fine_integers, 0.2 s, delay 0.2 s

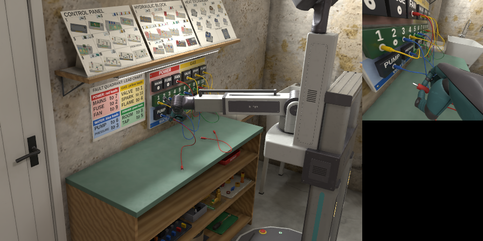R 742 44 159, 50 -4 -86, -8 -100 -1, 0, tips 18 35 105, 19 58 104, 7 33 74, -8 29 66, -17 31 59. Base. Camera -420 1893 1027, 48 -80 -37, -85 -52 2
74238,4408,15921,30134,-1269,8186,0,1780,3535,10468,1946,5834,10423,681,3293,7350,-765,2939,6631,-1702,3064,5921,0,0,0

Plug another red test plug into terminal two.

74939,6808,6251,30256,-1379,8243,23,1790,4134,10069,2046,5134,10023,681,3293,7150,-865,2939,6331,-1702,3064,5821,-7,-23,1
